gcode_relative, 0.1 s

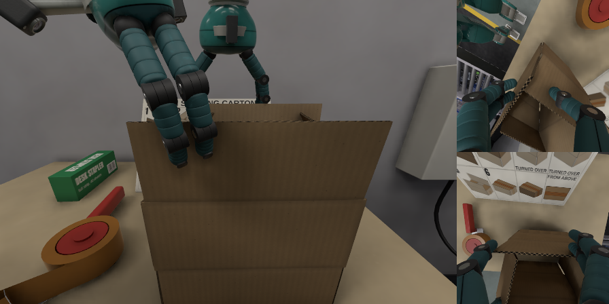R 552 1 269, 19 1 -98, 13 -99 1, 116, tips 0 -67 145, 12 65 147, -12 67 146. L 377 50 252, 2 -24 -97, 88 47 -10, 53, tips 0 35 145, 12 -33 146, -12 -37 147. Base. Head 0 20. Camera 201 0 302, 94 0 -34, 0 -100 0

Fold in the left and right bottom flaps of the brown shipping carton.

T1 G91 G1 X-0.9 Y1.6 Z0.1 A-0.1 B0.0 C-0.3 S112.3
T1 M100 (thumb) 0.0 0.6 0.9
T2 G91 G1 X0.9 Y-2.7 Z-1.7 A0.0 B-0.2 C-1.0 S37.6
T2 M100 (middle) 0.0 1.4 -0.3
